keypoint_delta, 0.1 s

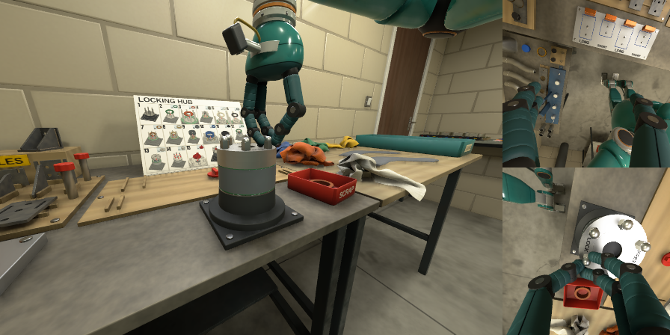R 32 22 277, 0 100 0, -74 0 68, 0, tips 0 -11 145, 12 11 146, -12 -3 142. L -460 -243 -172, 0 100 0, 77 0 64, 126, tips 0 75 145, 12 -74 147, -12 -74 147. Base. Head -40 15. Camera 1020, 0 26 97, 100 0 0

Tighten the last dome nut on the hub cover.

R500499499493500495507500505t500518491i500482492m500496497 L500500500 B500500500
